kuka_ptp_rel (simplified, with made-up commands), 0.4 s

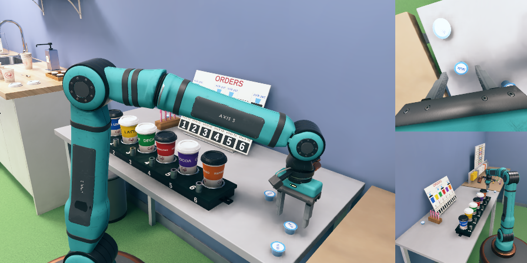R joints 33 2 103 0 74 -56, 574 -336 52, 0 0 -100, -39 92 0, 65. Base. Camera 60 -871 572, 37 85 -37, 92 -39 2

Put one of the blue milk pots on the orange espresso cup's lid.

PTP_REL {A1 -0.07, A2 0.54, A3 2.09, A4 0.00, A5 -2.63, A6 0.07}
